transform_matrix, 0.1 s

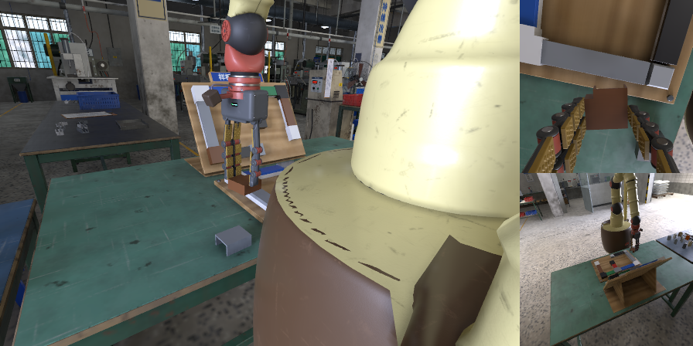R 391 -93 101, 1 1 -100, -100 2 -1, 53. Base. Camera 9 291 307, 61 -71 -36, -75 -66 2
matrix: -0.016 -1.000 0.013 0.391 -1.000 0.016 0.011 -0.093 -0.012 -0.012 -1.000 0.101; gripper: 0.053
base: 0.000 0.000 0.000

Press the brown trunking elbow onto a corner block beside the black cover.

matrix: -0.181 -0.984 0.002 0.337 -0.983 0.181 0.006 -0.117 -0.006 -0.001 -1.000 0.095; gripper: 0.044
